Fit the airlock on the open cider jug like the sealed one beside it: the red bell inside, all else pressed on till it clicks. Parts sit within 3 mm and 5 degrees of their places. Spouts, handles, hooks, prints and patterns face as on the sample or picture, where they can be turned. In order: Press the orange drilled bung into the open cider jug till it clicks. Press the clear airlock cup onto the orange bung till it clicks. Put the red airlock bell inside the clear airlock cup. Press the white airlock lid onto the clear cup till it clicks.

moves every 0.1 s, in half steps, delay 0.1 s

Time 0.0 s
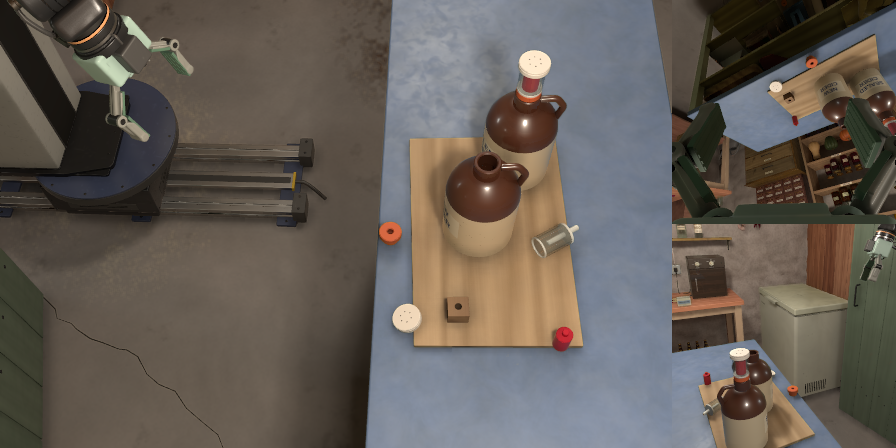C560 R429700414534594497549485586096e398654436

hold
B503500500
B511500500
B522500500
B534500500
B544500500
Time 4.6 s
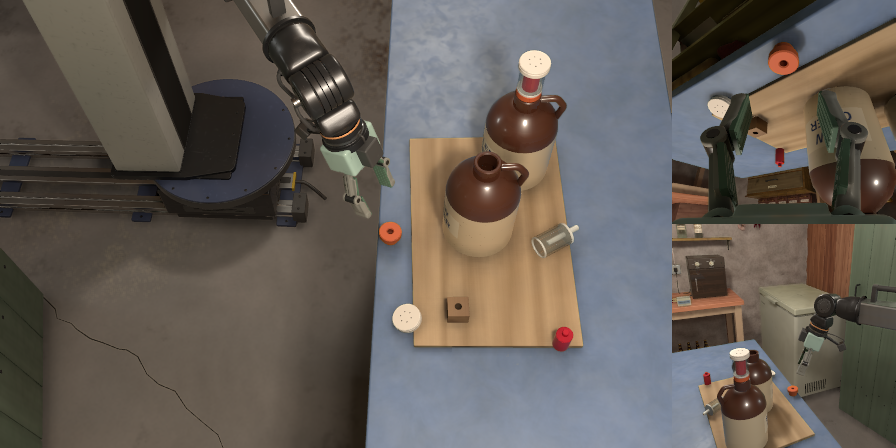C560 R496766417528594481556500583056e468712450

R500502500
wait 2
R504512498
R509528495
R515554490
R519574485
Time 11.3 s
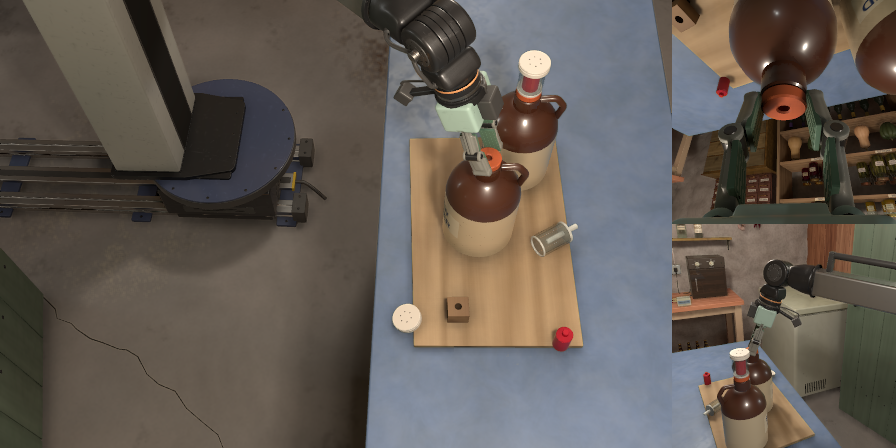C560 R538738415533593485541501591036e505689443

R503502501502500504515
R501500502
hold
hold
hold
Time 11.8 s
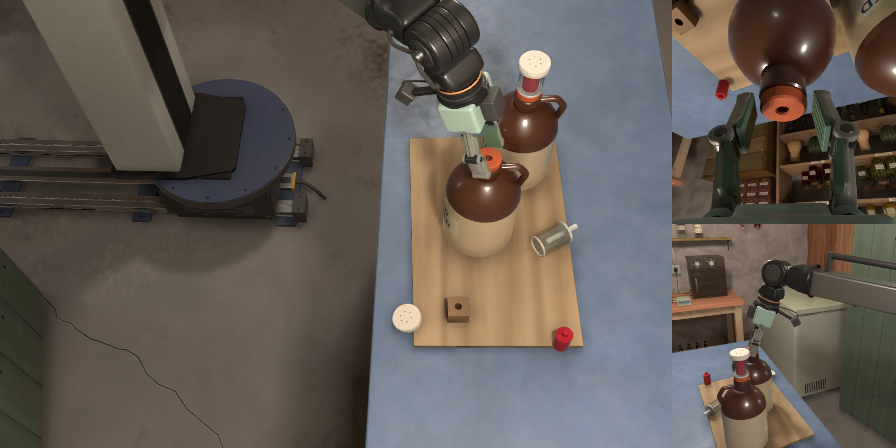C560 R538739415532594485541500591051e505689443

hold
R499498498
R498488501
R498476501
R511464503501496502500
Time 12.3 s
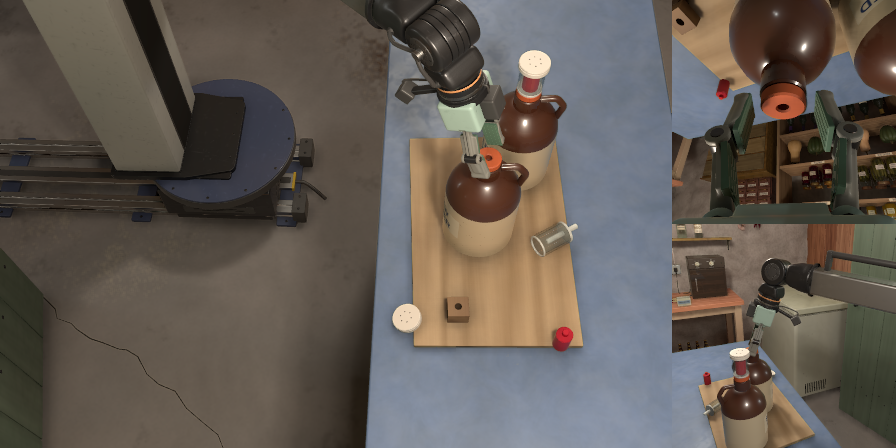C560 R538737415531594485541500591051e505687443

R528460506503490505500
R560470507505478509500
R590484507504470512500
R619498508506458515500
R637508507505450518505
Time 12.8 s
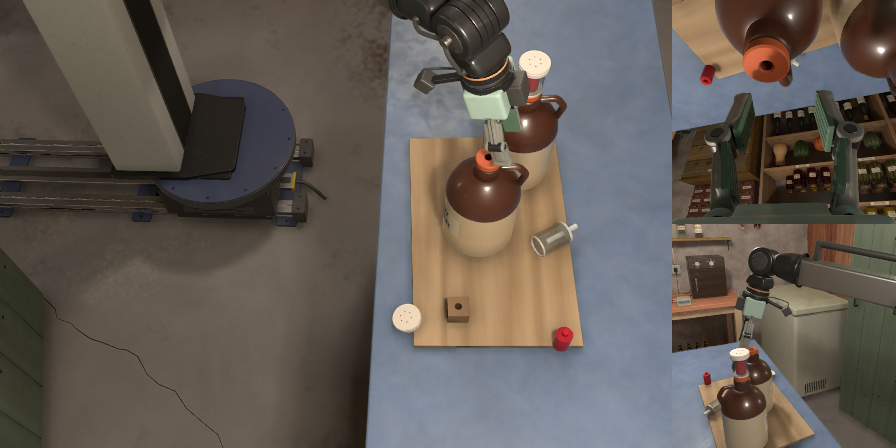C560 R549732416528596492528500596051e518682440

R632530499503440523500
R615554487502434526500
R578586473499428528500
R544612459497426529500
R513628452495428525500
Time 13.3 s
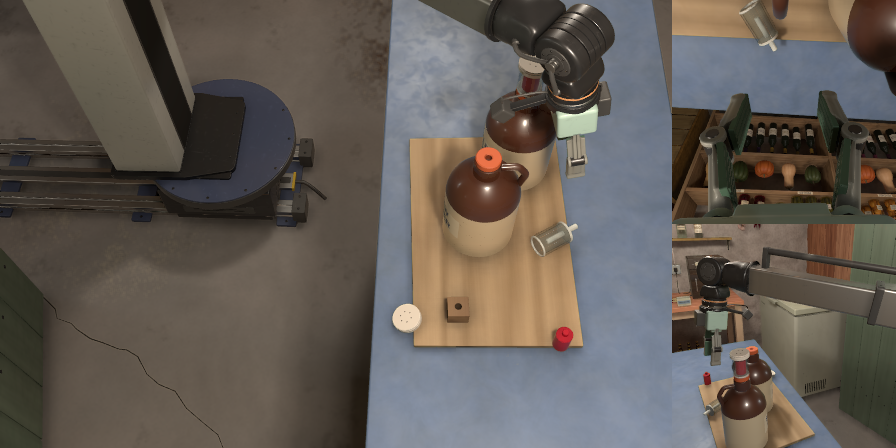C560 R569743413512599501485501599056e545689431

R496634450494434523500
R490630460493450517500
R491624473495466512500
R495618487
R497612495
